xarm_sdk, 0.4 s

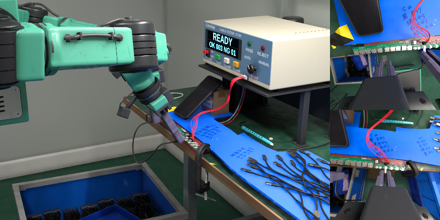R 528 116 12, 51 -1 -86, -3 -100 0, 8. L 518 242 24, 14 -1 -99, -4 -100 0, 11. Camera -1 -948 497, 40 86 -33, 91 -42 -1
right.set_servo_cartesian([527.6, 115.7, 11.5, -179.9, -30.6, -1.8])
right.set_gripper_position(84)
left.set_servo_cartesian([517.9, 241.8, 23.7, 179.8, -8.2, -2.0])
left.set_gripper_position(119)

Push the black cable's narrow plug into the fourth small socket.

right.set_servo_cartesian([532.6, 115.8, 11.5, -180.2, -31.1, -1.7])
right.set_gripper_position(0)
left.set_servo_cartesian([518.2, 241.9, 23.5, 179.8, -8.2, -2.0])
left.set_gripper_position(0)
